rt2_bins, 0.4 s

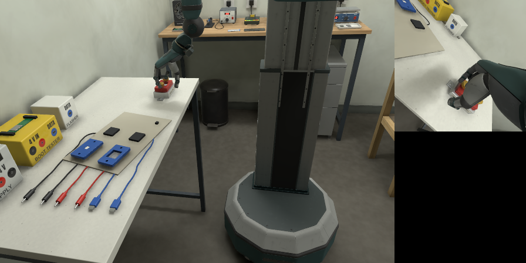R 137 -474 910, 0 0 -100, 13 -99 0, 31, tips 15 15 125, 15 78 126, 6 44 74. Base. Camera 1100 -109 1334, -82 -22 -53, -22 97 -7

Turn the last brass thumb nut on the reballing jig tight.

0 99 125 128 128 129 113 169 128 128 128 128 128 128 128 128 128 128 128 128
